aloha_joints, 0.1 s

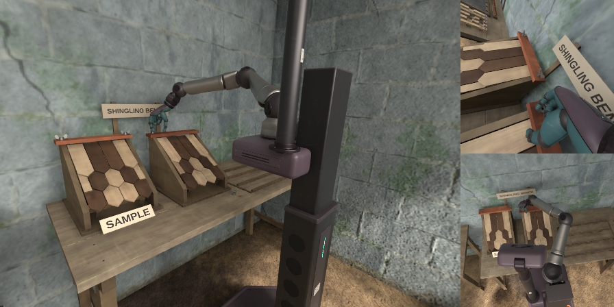R joints 26 69 68 67 -50 43 -18, 706 147 1086, 1 0 -100, 68 73 1, 27, tips 15 16 124, 15 73 125, 6 44 75, -9 40 66, -21 39 59. Torso joints 817. Base. Camera -386 706 1264, 68 -69 -25, -70 -71 4
[0.452, 1.199, 1.182, 1.178, -0.881, 0.750, -0.318, 0.28, 0.015, 0.016, 0.124, 0.015, 0.073, 0.125, 0.006, 0.044, 0.075, -0.009, 0.040, 0.066, -0.021, 0.039, 0.059, 0.817, 0.000, 0.000, 0.000]

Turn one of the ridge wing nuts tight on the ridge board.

[0.379, 1.240, 1.180, 1.048, -0.868, 0.797, -0.364, 0.29, 0.015, 0.017, 0.124, 0.015, 0.075, 0.125, 0.006, 0.044, 0.074, -0.009, 0.040, 0.066, -0.021, 0.039, 0.059, 0.816, 0.000, 0.000, 0.000]
